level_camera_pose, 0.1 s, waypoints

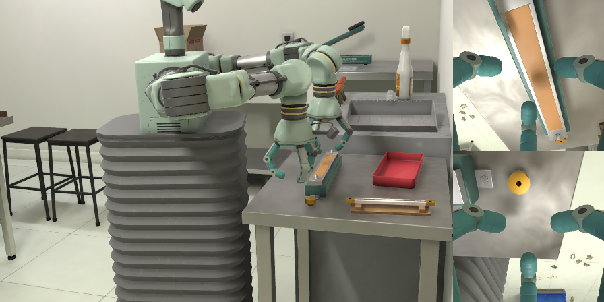R 143 415 1260, 0 100 1, -73 1 -68, 48, tips 0 -32 133, 28 16 133, -28 16 133. L 251 407 1487, 0 100 1, 99 0 -12, 57, tips 0 36 138, 32 -18 138, -32 -18 138. Base. Camera 483, -1 26 97, 100 5 0
R536604565500600501427501432048t500500500i500500500m500500500 L563602622500600501599500488057t500500500i500500500m500500500 B500500500

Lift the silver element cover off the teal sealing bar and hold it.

R531601565500600500400500495048i500500499m501499500 L559608612500600500595500469057m500500501
